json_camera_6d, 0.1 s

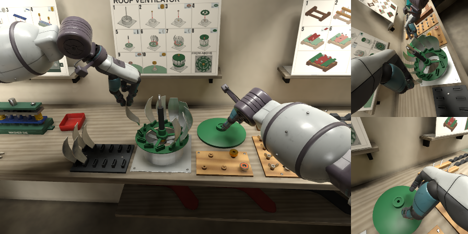R 220 20 879, -33 49 81, 75 -38 54, 38, tips 21 18 153, 22 98 154, 8 54 93. L -165 -54 768, -10 70 71, -94 17 -30, 0, tips 22 -48 153, 26 -64 155, 9 -55 79. Base. Camera 574, -3 -84 -55
{"right": {"position": [0.220, 0.020, 0.879], "rotation": [-0.572, -0.783, 0.243, 0.752, -0.382, 0.538], "gripper": 0.038, "thumb": [0.021, 0.018, 0.153], "index": [0.022, 0.098, 0.154], "middle": [0.008, 0.054, 0.093]}, "left": {"position": [-0.165, -0.054, 0.768], "rotation": [0.325, 0.695, -0.641, -0.940, 0.166, -0.298], "gripper": 0.000, "thumb": [0.022, -0.048, 0.153], "index": [0.026, -0.064, 0.155], "middle": [0.009, -0.055, 0.079]}, "base": [0.000, 0.000, 0.000]}

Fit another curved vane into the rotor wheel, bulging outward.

{"right": {"position": [0.220, 0.020, 0.879], "rotation": [-0.572, -0.783, 0.243, 0.752, -0.382, 0.538], "gripper": 0.038, "thumb": [0.022, 0.019, 0.153], "index": [0.021, 0.098, 0.154], "middle": [0.008, 0.055, 0.092]}, "left": {"position": [-0.161, -0.053, 0.770], "rotation": [0.325, 0.696, -0.641, -0.940, 0.166, -0.297], "gripper": 0.000, "thumb": [0.023, -0.058, 0.150], "index": [0.027, -0.055, 0.152], "middle": [0.009, -0.055, 0.079]}, "base": [0.000, 0.000, 0.000]}
